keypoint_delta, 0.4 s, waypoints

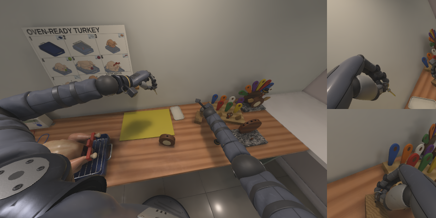R 296 612 585, -19 87 46, 73 -18 65, 0, tips 15 42 123, 23 53 125, 6 52 125, -10 40 64, -21 39 57. L -51 316 463, 45 81 37, -47 57 -68, 0, tips 15 -43 124, 24 -53 125, 5 -52 125, -10 -43 56, -22 -42 50. Base. Camera 1533, 0 72 70, 100 0 0

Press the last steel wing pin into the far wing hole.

R500475500t501508497i499495498m500493496r500500496l500500497 L500500500t502486494i498506497m500508496r500500500l501500500 B500500500
